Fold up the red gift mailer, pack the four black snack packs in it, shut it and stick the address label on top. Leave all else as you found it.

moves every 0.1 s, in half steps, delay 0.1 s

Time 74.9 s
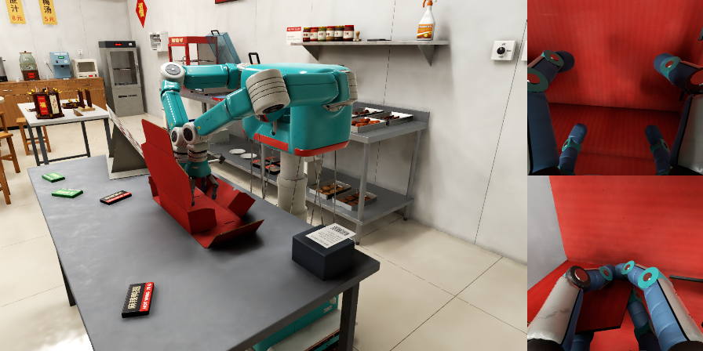C521 R418631545483598487598515485001t500494623i507500623m500508623r491500621e409532606 L446614515490599512598511486090t500552623i554500623m500448623r445500623e505528471

Ri476499483m501480486r518499489 L572432502554502546500t500495500i491500500m500510499r509500500
Ri476499483m501480486r518499489 L575454495553504549500t500501500i497500500m500501500r502500500
Ri476499483m501480486r518499489 L573474489549506549500i499500500m500498500r501500500
Ri476499483m502480486r518499489 L565492487540506545500t500502500
Ri476499483m502480486r518499489 L551502490530504539500e615578493
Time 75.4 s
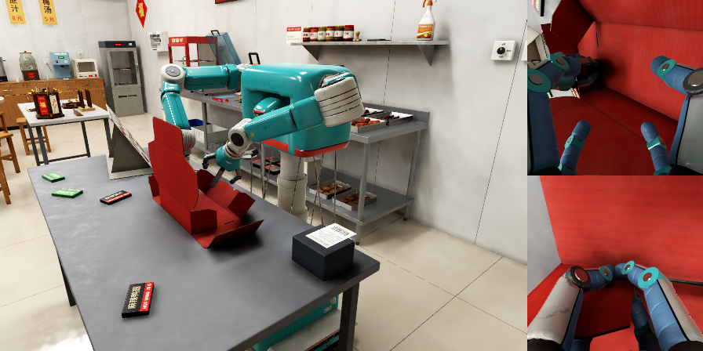C521 R418632546483598487598515484001t500494623i507500623m500508623r491500621e409533606 L465598515454569556583556499084t500550623i548500623m500453623r451500623e547534450

Rt501516490i476499483m502480486r518499489 L542508494525504534500e597584507
Rt501516490i476499483m502480486r518499489 L531518494523506532500m500499500e584602520
Rt501516490i476499483m502480486r517499489 L521530494520506531500e570618533
Rt501516490i476499483m502480486r517498489 L502528487519504525500e540602535
Rt501516490i476498483m502479486r517498490 L481518475515504515500e507570525
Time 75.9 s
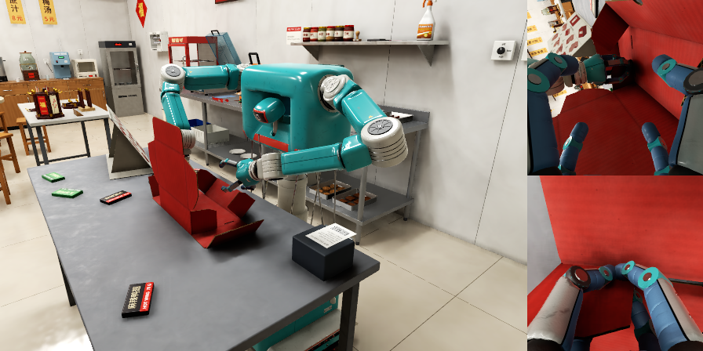C521 R418632546483598487598515484001t500494623i507500623m500508623r491500621e409534606 L475600513439535571561578513087t500551623i550500623m500450623r450500623e573560453

Rt501516490i476498483m502479486r517498490 L466510472509502506500e483550518
Rt501516490i476498483m502479486r517498490 L462514471506502499500e474542513
Rt501516490i476498483m502479486r517498490 L464518473507502495500t500506500e469530510
Rt501516490i476498483m502479486r517498490 L468520474508500490500t500509500
Rt501516490i476498483m502479486r517498490 L471522475508500488500t500510500
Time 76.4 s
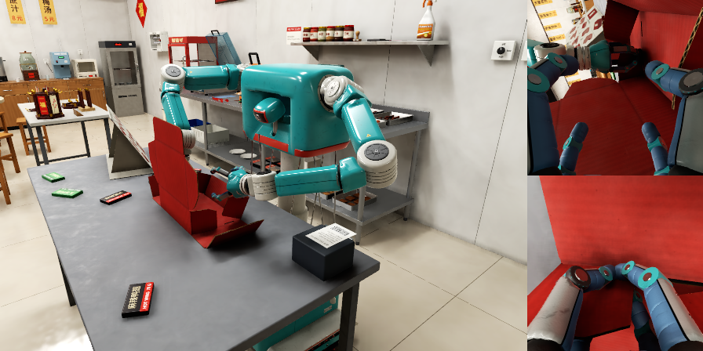C521 R418632546483598487598515484001t500494623i507500623m500508623r491500621e409533606 L467602506439524576558579521081t500544623i550500623m500450623r450500623e569573457

Rt501516490i476498483m502479486r517498490 L473524477508500488500t500511499
Rt501516490i476498483m503479486r517498490 L476526482508500488500t500512499
Rt501516490i476498482m503479485r517498490 L478526490508500488500t500512499
Rt501516490i476498482m503479485r517498490 L478524504504500491500t500512499
Rt501516490i476498482m503479485r517498490 L479522518t500513499
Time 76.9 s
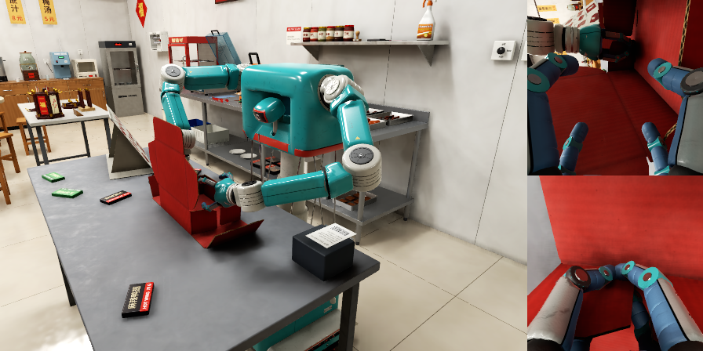C521 R418632546483598487598515484001t500494623i507500623m500508623r491500621e409533606 L459606499442524578565570528084t500547623i550500623m500450623r451500623e560575458

Rt501516490i476498482m503479485r517498490 L481522528500500498500r495500500
Rt501516490i476498482m503479485r517498490 L482522532r492500500
Rt501516490i475498482m503479485r517498490 L489520525r491500499
Rt501516490i475498482m503479485r517498490 L496520511t500510498r491500499
Rt501516490i475498482m503479485r517498490 Lr491500499
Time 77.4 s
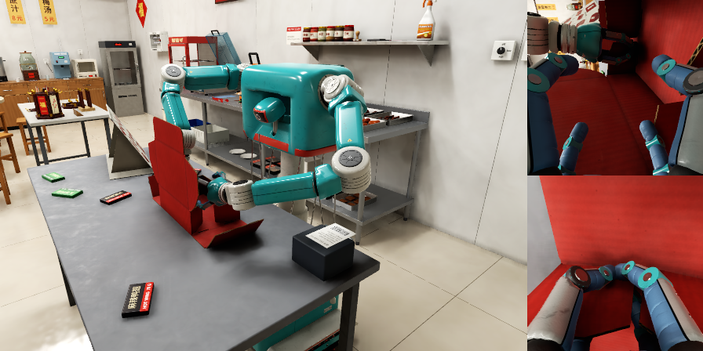C521 R418632546483598487598515484001t500494623i507500623m500508623r491500621e409534605 L454607505442524578567569528088t500551623i550500623m500450623r453500623e555577460

Rt501516490i475498482m503479486r516498491 Lr491500499
Rt501515491i476498483m502480487r516498491 Lt500509499r490500499
Rt500507496i488499493m501490494r508499496 Lr489500499
Rt500499500i500500501m500501500r500500501
Rt500498500i502500500m500502500r498500500 Lr488500499
Rt500497500i503500500m500503500r497500500 Lt500508499
Rt500497500i504500499m500503500r496500500 L502520502r487500499
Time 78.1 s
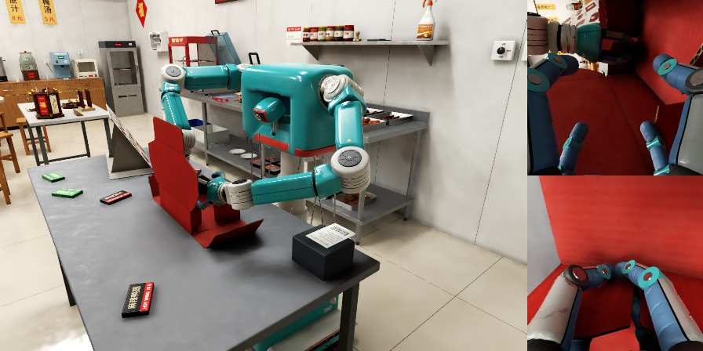C521 R418632546483598487598515484005t500491623i509500624m500510623r490500622e409534605 L453607505442524578567569528088t500552623i550500623m500450623r452500623e554577460

Rt500491500i511500499m500509500r490500501
Rt500482500i520500499m500519499r479500501 Lr486500499
R498500498t500481500i520500500m500523499r473500500 Lt500507500
Ri514500500m500515500r484500501 Lr485500499
Rm500506500r496500500
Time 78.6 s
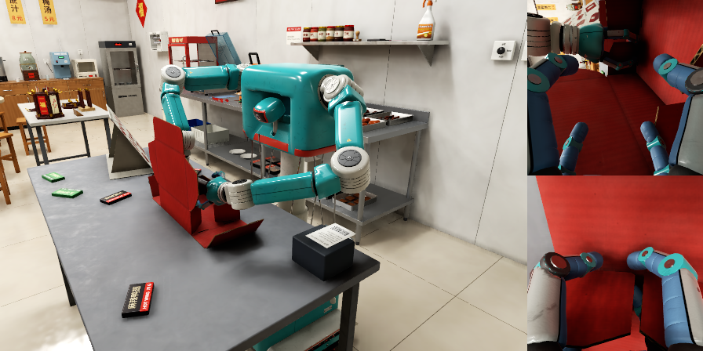C521 R418633546483598488598515484042t500473623i526500623m500528623r468500623e409534605 L453607505442524578567569528089t500552623i550500623m500450623r452500623e554577460

Lt500506500r485500499
Rm500500501r504500500 Lr484500498
hold
Lt500505499
R502478502 Lr484500498
R507446507 Lt500504499r483500498
R512426508500502500500e498442513 Lr483500497
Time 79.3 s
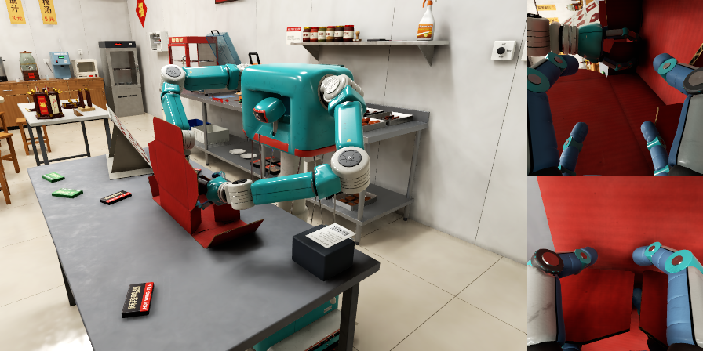C521 R418631546483598488598515484049t500469623i531500623m500531623r469500623e409533606 L453607505442524578567569528089t500552623i550500623m500450623r451500624e555577460

R510424510500506498500
R503430514500526490500 Lr482500497
R493440518498554482500 Lt500504500
R486448521497578474500
R483452526496594468500e486482554
